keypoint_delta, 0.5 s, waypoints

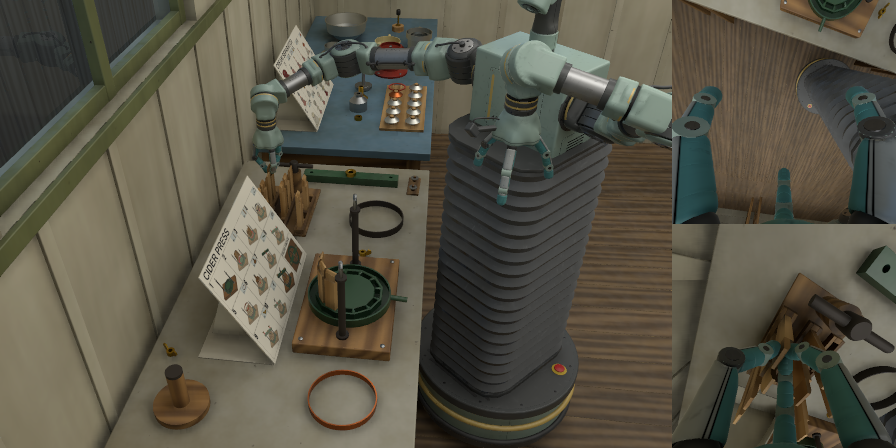R -231 1074 1743, 0 100 0, 99 0 -17, 2, tips 0 -12 146, 5 5 146, -5 5 144. L 332 714 1111, 0 100 0, -62 0 79, 142, tips 0 82 147, 71 -41 147, -71 -41 147. Base. Camera 1926, -1 60 80, 100 2 0

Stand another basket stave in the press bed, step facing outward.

R499407501480501501523500494t500524485i474483476m525483478 L501500499499500501499500501 B500500500
